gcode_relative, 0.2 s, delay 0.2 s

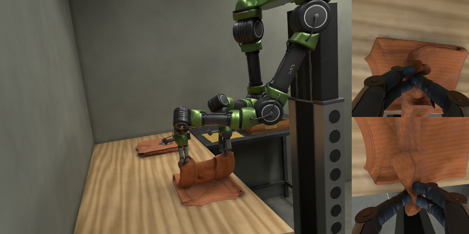R 350 -34 168, -1 -8 -100, -10 -99 8, 0, tips 0 -5 144, 12 11 146, -12 12 146. L 555 -53 167, -1 -9 -100, -11 -99 9, 0, tips 0 10 144, 12 -1 146, -12 -1 145. Base. Camera 928 1213 646, -27 -94 -20, -95 30 -12

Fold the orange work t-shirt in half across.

T1 G91 G1 X-1.7 Y-18.8 Z13.8 A0.9 B0.1 C0.0 S0.1
T2 G91 G1 X-2.4 Y-19.0 Z13.5 A0.9 B-0.4 C0.0 S0.0
